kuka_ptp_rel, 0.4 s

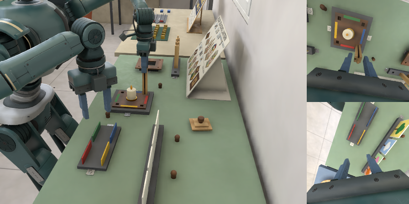R joints 97 78 -77 122 -78 106 -84, 346 -334 214, 0 0 -100, 76 65 0, 52. L joints 114 35 -112 111 -74 76 70, 412 121 143, 0 0 -100, 0 100 0, 34. Torso joints 404. Base. Camera 564 -963 621, -9 86 -51, 99 11 1

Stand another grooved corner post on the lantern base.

R: PTP_REL {A1 0.01, A2 -0.13, A3 -0.01, A4 -0.03, A5 0.00, A6 0.04, A7 0.09}
L: PTP_REL {A1 3.13, A2 3.79, A3 3.59, A4 -2.91, A5 4.00, A6 7.00, A7 -12.05}
L: GRIP(36.7)
